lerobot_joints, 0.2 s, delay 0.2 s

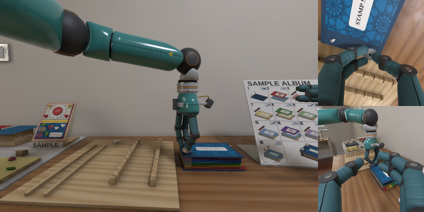R joints 88 21 4 34 105 -99 7, 631 -15 214, -21 98 0, 98 21 0, 26, tips 0 -22 145, 12 21 147, -12 21 146. L joints 105 65 -81 86 -85 81 -86, 578 243 68, 1 0 -100, -64 -77 0, 6, tips 0 10 143, 12 -13 145, -12 -13 145. Torso joints 400. Base. Head 36 4. Camera 172 53 213, 81 58 -8, 58 -81 0
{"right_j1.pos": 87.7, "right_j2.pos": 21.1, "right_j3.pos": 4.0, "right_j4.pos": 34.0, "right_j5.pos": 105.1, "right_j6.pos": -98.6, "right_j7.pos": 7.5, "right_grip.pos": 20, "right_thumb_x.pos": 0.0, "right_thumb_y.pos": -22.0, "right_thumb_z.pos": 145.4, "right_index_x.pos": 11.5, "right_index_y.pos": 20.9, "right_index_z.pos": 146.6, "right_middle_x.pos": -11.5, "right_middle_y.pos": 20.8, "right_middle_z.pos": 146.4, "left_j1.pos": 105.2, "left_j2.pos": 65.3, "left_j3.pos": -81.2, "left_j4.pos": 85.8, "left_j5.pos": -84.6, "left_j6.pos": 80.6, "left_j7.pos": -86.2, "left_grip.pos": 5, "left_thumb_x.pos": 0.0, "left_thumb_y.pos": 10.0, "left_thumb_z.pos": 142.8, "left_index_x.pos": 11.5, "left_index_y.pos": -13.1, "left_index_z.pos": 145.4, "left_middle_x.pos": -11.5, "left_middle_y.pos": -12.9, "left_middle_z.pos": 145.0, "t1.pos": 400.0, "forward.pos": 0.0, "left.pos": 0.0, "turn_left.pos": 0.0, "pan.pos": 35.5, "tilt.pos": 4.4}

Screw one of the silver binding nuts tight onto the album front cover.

{"right_j1.pos": 87.9, "right_j2.pos": 21.1, "right_j3.pos": 4.0, "right_j4.pos": 33.7, "right_j5.pos": 105.1, "right_j6.pos": -98.6, "right_j7.pos": 7.3, "right_grip.pos": 21, "right_thumb_x.pos": 0.0, "right_thumb_y.pos": -22.1, "right_thumb_z.pos": 145.4, "right_index_x.pos": 11.5, "right_index_y.pos": 20.6, "right_index_z.pos": 146.6, "right_middle_x.pos": -11.5, "right_middle_y.pos": 20.9, "right_middle_z.pos": 146.3, "left_j1.pos": 103.0, "left_j2.pos": 65.1, "left_j3.pos": -78.7, "left_j4.pos": 85.6, "left_j5.pos": -85.7, "left_j6.pos": 81.5, "left_j7.pos": -137.8, "left_grip.pos": 0, "left_thumb_x.pos": 0.0, "left_thumb_y.pos": -10.2, "left_thumb_z.pos": 130.8, "left_index_x.pos": 11.5, "left_index_y.pos": 4.8, "left_index_z.pos": 137.3, "left_middle_x.pos": -11.5, "left_middle_y.pos": 4.1, "left_middle_z.pos": 137.2, "t1.pos": 399.7, "forward.pos": 0.2, "left.pos": 0.2, "turn_left.pos": 0.0, "pan.pos": 35.5, "tilt.pos": 4.4}
